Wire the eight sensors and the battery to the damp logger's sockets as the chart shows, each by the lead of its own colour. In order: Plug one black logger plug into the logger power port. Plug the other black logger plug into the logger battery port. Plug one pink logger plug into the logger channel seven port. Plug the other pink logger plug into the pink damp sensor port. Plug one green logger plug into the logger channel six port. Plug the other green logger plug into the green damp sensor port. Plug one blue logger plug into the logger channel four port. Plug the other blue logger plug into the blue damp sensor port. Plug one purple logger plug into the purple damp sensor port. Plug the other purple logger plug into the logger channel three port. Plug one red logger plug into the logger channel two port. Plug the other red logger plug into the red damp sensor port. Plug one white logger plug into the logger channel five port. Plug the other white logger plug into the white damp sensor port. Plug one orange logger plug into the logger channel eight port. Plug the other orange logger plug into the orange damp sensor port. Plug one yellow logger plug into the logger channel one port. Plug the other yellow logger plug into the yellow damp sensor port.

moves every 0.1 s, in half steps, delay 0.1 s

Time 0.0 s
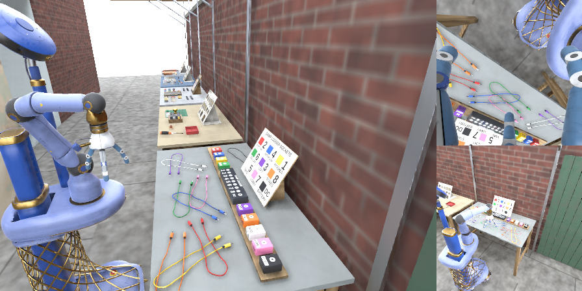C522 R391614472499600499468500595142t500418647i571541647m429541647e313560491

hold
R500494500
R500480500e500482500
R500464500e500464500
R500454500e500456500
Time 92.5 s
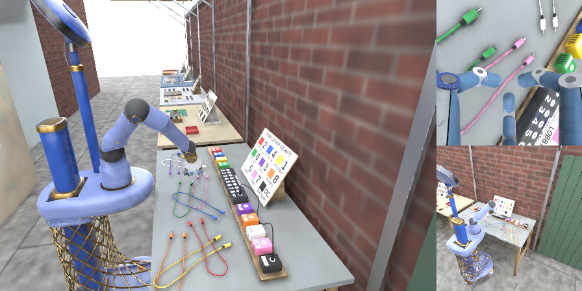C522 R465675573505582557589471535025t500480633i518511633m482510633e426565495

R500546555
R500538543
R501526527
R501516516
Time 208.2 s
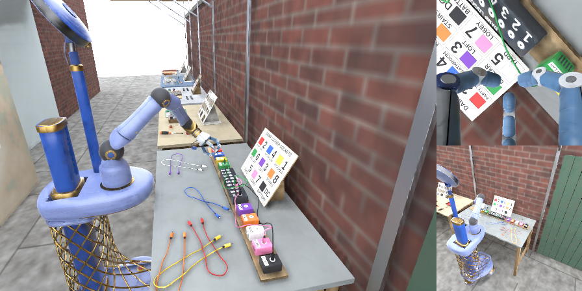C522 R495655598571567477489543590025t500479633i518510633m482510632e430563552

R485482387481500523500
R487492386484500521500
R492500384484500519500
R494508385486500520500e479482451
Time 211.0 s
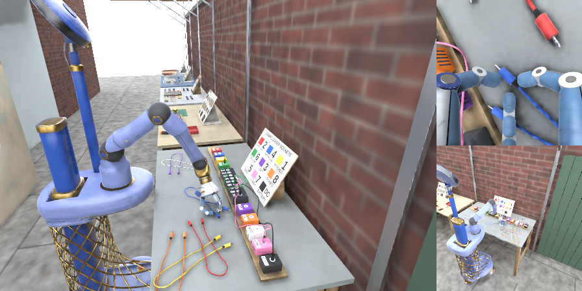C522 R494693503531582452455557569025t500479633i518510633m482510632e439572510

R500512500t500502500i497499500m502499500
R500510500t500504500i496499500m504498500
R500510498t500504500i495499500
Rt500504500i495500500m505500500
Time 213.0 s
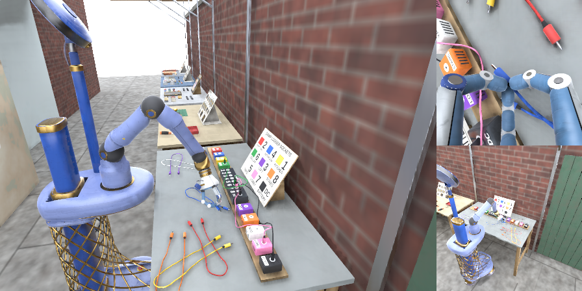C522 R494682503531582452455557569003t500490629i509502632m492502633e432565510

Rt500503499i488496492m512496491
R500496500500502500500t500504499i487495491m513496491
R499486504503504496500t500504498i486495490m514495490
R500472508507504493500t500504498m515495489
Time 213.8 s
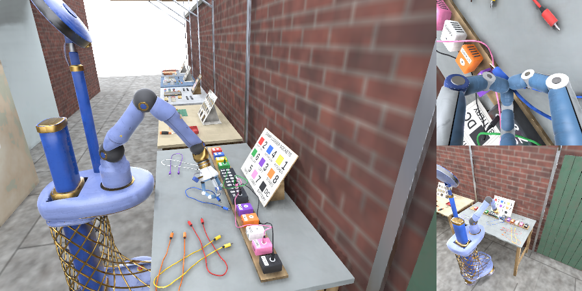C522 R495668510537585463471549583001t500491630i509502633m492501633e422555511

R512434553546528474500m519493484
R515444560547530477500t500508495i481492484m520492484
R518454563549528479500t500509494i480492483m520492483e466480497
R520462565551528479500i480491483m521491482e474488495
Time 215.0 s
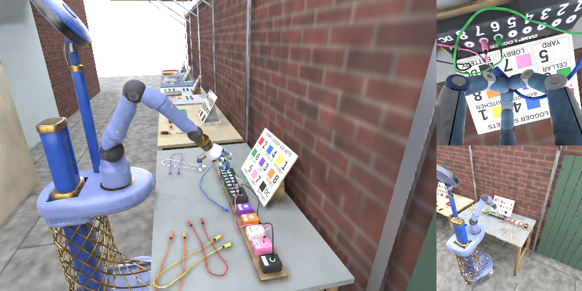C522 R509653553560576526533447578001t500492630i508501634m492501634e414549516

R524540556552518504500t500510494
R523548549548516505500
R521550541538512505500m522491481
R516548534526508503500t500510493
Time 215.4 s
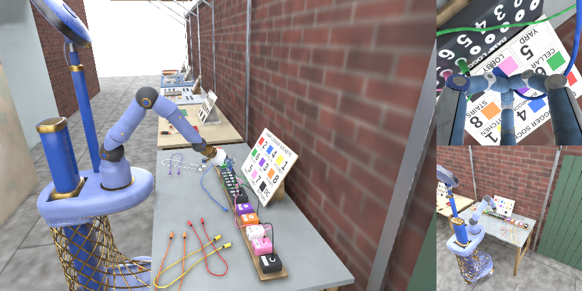C522 R514661565562566543545425549001t500492630i508502634m492501634e426556518

R508538520514504501500
R504526513
R501512504
hold
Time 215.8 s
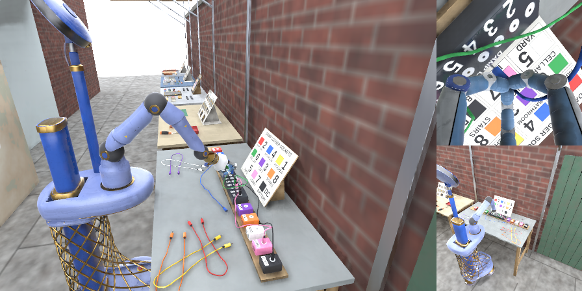C522 R516668570562562548547421541001t500492630i508502634m492501634e434564519

hold
R500504498
R498508498502500500500
R498512498
R498514500
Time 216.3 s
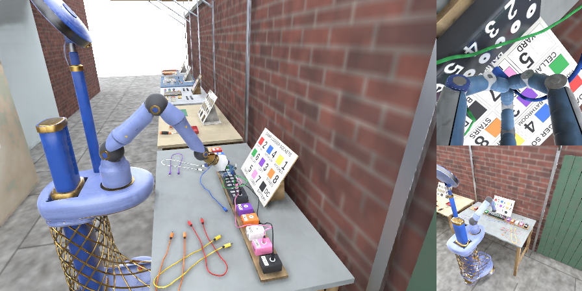C522 R516669569562562548547421540001t500492630i508502634m492501634e435565519

R500514500
R500514500
R500514500
R500516500
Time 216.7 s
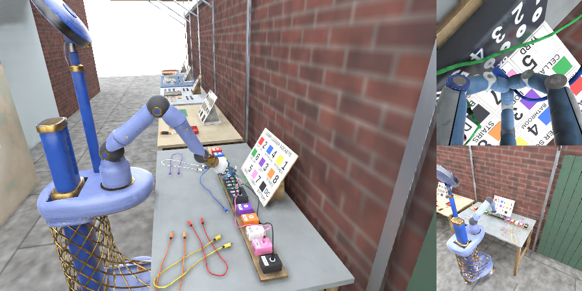C522 R516672570562561548547421540001t500492630i508502634m492501634e436566520

R500522498
R500524500
R500524500
R502524500i478490481
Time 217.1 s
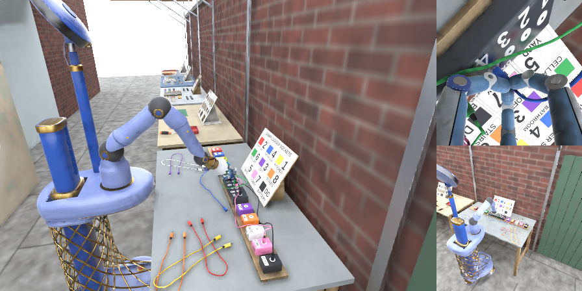C522 R515674569563561549546421540000t500493630i508503634m492502634e438568520

R500518500
hold
R502518500499500504500
hold
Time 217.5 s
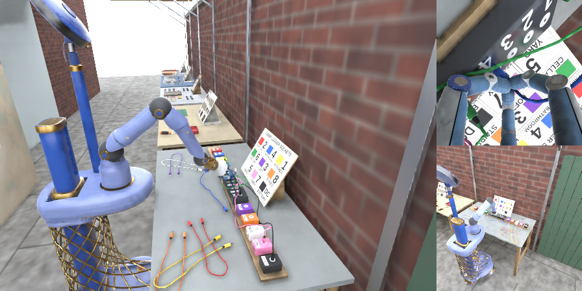C522 R515675569563561549546421540000t500494630i508503634m492503634e438569520

hold
R502508500
R502498500i479489482m522489481
R502498500t500505496i484493487m516493486
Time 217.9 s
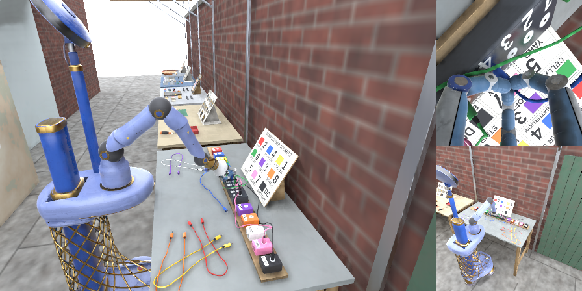C522 R515675569562562548547421540000t500493630i508503634m492503634e437568519

R502498500t500498500i496500494m505500494
Rt500493502i504505498m496505498
Rt500492502i505506498m495506498
Rt500492503i505506500m494506500
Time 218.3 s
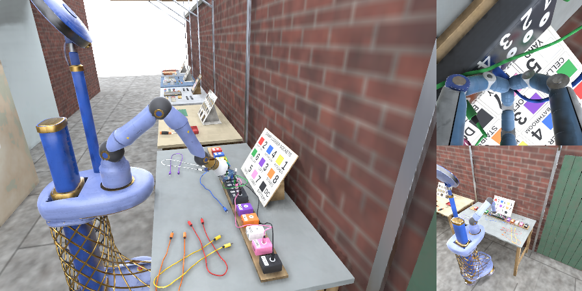C522 R516675569562562548547422540003t500491630i509503632m491503632e437568519

R500500500t500494502i503503500m497503500
Rt500497502i501500501m499501501
Rt500497500i503501500m497501500
Rt500496499i504502500m496502500
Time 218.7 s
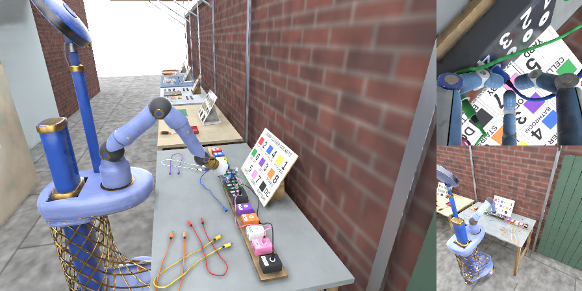C522 R516675569562562548547422540017t500483633i514508632m486508633e437568519

hold
Rt500496500
Rt500496501
R496496497
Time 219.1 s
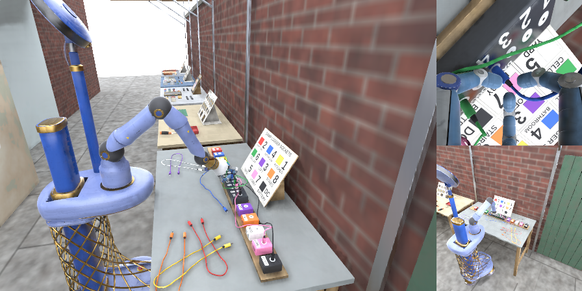C522 R516675569562562548547422540023t500481631i517510632m483510632e437568519

R493486495t500496502
R488472489496500497500t500497502
R483458482491496496500t500501500
R478448475480492496500t500502500
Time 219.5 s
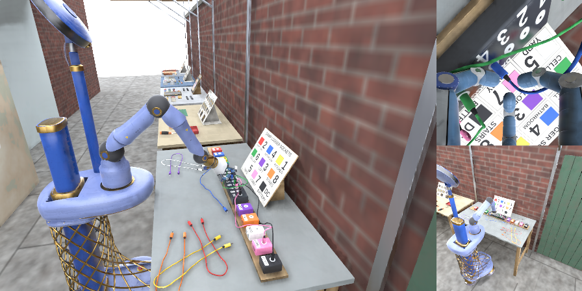C522 R514670568562562547546422542026t500477633i518510632m483510632e432563519

R475446469471488494500
R474450466459484492500t500501500
R477458463451480491500
R479466463447478492500
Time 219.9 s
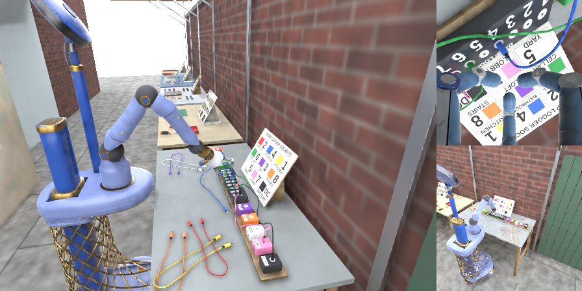C522 R508660560562569537537433564025t500479633i518510632m483510632e420551523

R481474464446476496500
R482480464445476498500
R485484460445474500500
R485490462445472502500
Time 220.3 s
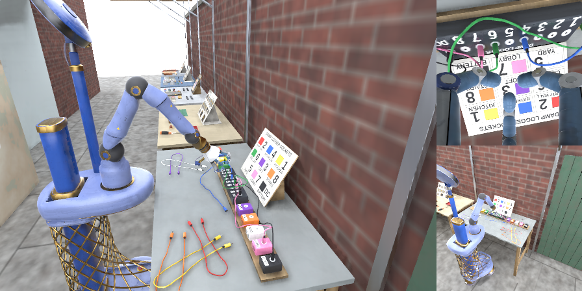C522 R504655552560578519520463591025t500479633i518510632m483510632e412546528

R488498459446472504500
R489506461448472506500
R489510461449474509500
R489518461449472513500
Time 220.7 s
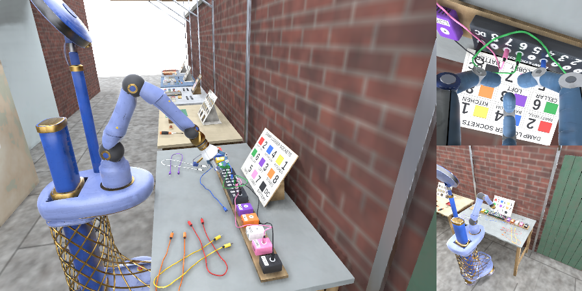C522 R501655542555583499500502600025t500479633i518510632m482510632e411546528

R491524462450470515500
R495532464452470517500
R497538465451472519500
R499546465453472522500
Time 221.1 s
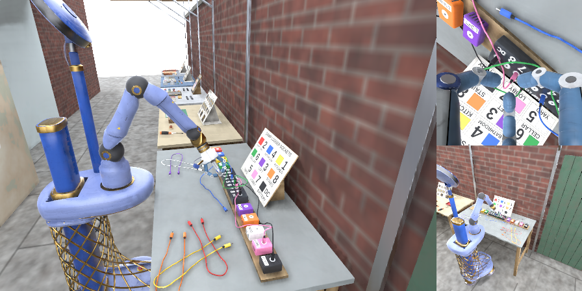C522 R499661533548585479475536590025t500479633i518510632m482510632e417549529

R501554464455472524500
R503562464461476521500
R504566470470480519500
R503562474479486512500
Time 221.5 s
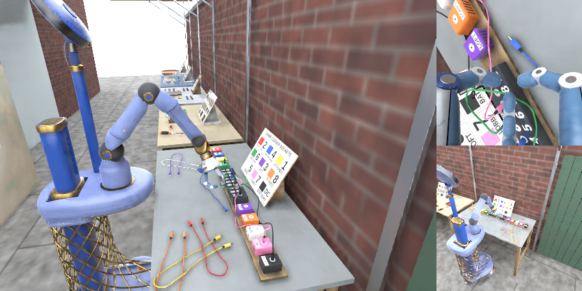C522 R499671526541584464454553571025t500479633i518510632m482510632e426555531

R504554478489492506500
R503538484493498503500
R502522492
R500510498500500500500
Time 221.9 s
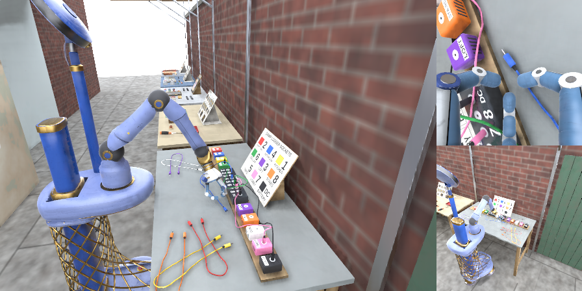C522 R500683521537582457446557561025t500479633i518510632m482510632e435564533

hold
hold
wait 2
R505508493
R513518484
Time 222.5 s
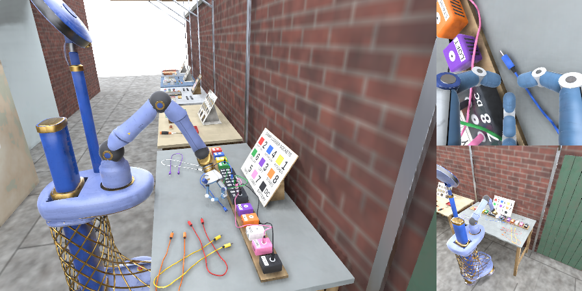C522 R501684521538582457445557561025t500479633i518510632m482510632e436565533

R519530477
R519536477500500498500
R514534482
R508526491
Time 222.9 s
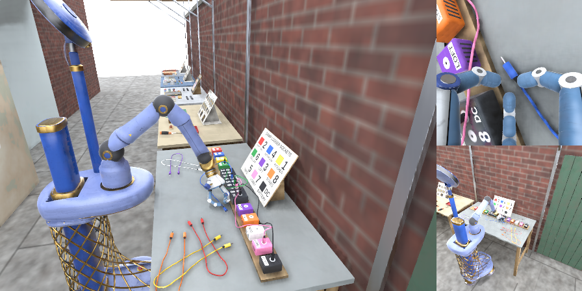C522 R504691516538582457446557562025t500479633i518510632m482510632e440570532

R503518494
R500512498t500503500i498499500m502499500e507510495
R500510498t500505500i497499501m504498500e507508495
R500510498t500505500i497499501e506508499
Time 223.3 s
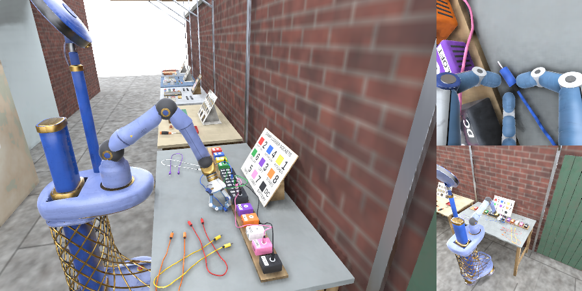C522 R505693516538582457446557562023t500480633i517509631m482509632e442572531

Rt500504500i496500501m504499500e504508501
Rt500504500i496500501m504499501
Rt500499500i495500501m504499501
Ri499502500m505499500
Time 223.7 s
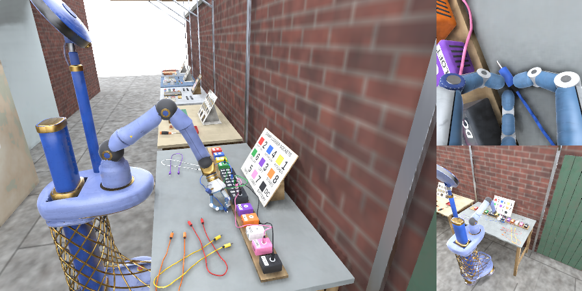C522 R505694515538582457446557562014t500485633i515506632m487506633e442572531

Rm505499500
Ri500503500m505499500
R502504498m505499500
R502498498t500501500m501501500
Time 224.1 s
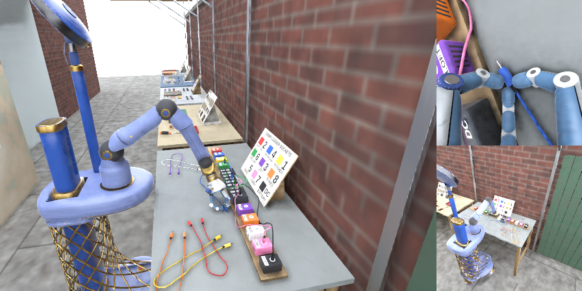C522 R505694516538582457446557562012t500483632i514505632m491504633e442572531

R502488498t500504498i495500498m504499496
R500474500i494499497m505498495
R500458500t500504498i493497497m506497496
R500450500t500503498i494497497m506497496
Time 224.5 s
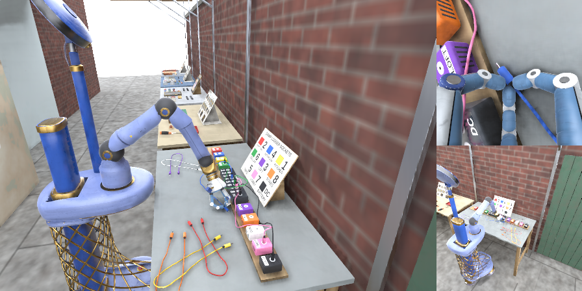C522 R505690515538582457446557562007t500487631i512506631m493503631e439569530

R500458500t500503499i493497497m507497496
R500470500t500504499i492497496m508496495
R500482500i492497495m509496493
Rt500505498i491496494m511495492
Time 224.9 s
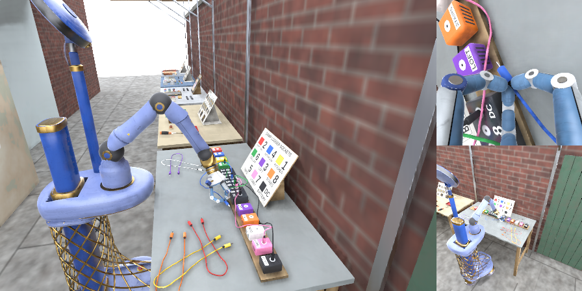C522 R505682515538582457446557562003t500490630i511504631m493502632e435564530

Rt500504498i490496494m512496492
Rt500505498i489496493m513495491
Rt500505497i488496492m513495490
R495490507502502498500t500506496i487495491m514494489
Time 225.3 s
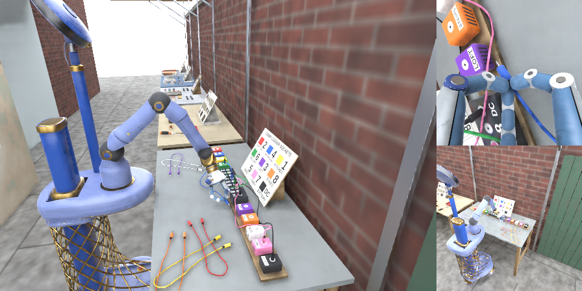C522 R505682515538582457446557562002t500491630i511504632m493502633e435564530

R491476517505506497500t500507496i486495491m515493488
R482460531512510492500i486494490m516493488
R475446546518514489500t500508495i485494489m517493487
R467436563525520486500t500509494i484493488m518492485
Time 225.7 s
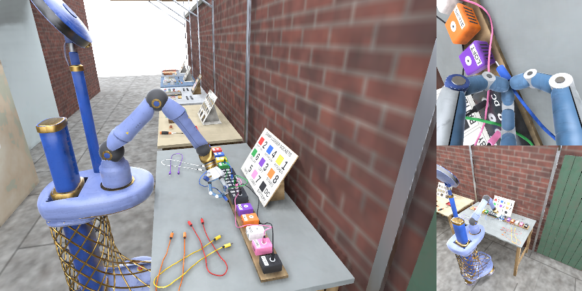C522 R503677519539583459451556566002t500491631i511504632m493502633e431560530

R464432579530526483500i483493487
R466436591534528482500t500510493i482492486m519491483
R467446598536528484500i482492485
R470456604537528487500t500511492m520490482
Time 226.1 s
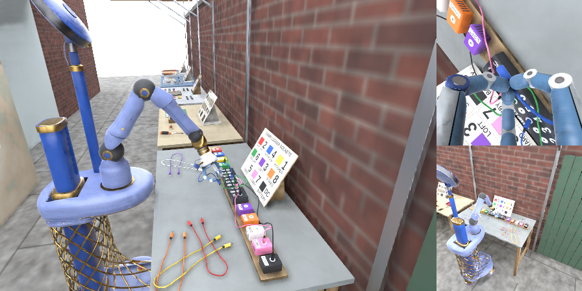C522 R495661539544585472474542587002t500491631i511504633m493502633e415548534

R473462609537528487500
R474468611535528488500
R476474614534526490500i481492485
R480482612534524492500
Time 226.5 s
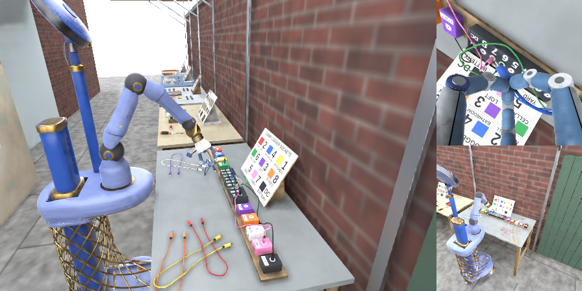C522 R489653562548586485496519598002t500491631i511504633m493502634e408545539

R482486617536524493500e502502521
R484490617536526495500
R488494614535526497500
R492500617535524497500
